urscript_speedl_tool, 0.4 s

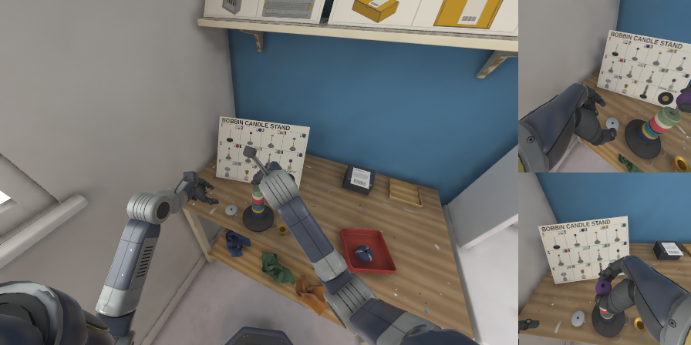R -4 460 442, -51 77 39, 60 0 80, 26, tips 15 26 124, 23 66 125, 6 69 125, -10 43 56, -22 41 51. L -158 510 414, 60 76 25, 39 -1 -92, 32, tips 15 -14 124, 15 -80 125, 6 -43 74, -10 -41 66, -21 -39 60. Base. Camera 706, 0 70 71, 100 0 0

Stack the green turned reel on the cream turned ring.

speedl(in_tool([-0.050, -0.002, 0.060, 0.00, 0.00, 0.00]), a=5) # right
rq_move(225) # right
set_thumb([0.000, -0.005, 0.002]) # right
set_index([-0.001, 0.005, 0.003]) # right
set_middle([0.000, 0.002, 0.003]) # right
set_ring([0.000, 0.000, 0.000]) # right
set_little([0.000, 0.000, 0.000]) # right
speedl(in_tool([0.000, 0.000, 0.000, 0.00, 0.00, 0.00]), a=5) # left
rq_move(168) # left
set_thumb([0.000, 0.000, 0.000]) # left
set_index([0.000, 0.000, 0.000]) # left
set_middle([0.000, 0.000, 0.000]) # left
set_ring([0.000, 0.000, 0.000]) # left
set_little([0.000, 0.000, 0.000]) # left
set_base([0.000, 0.000, 0.000])
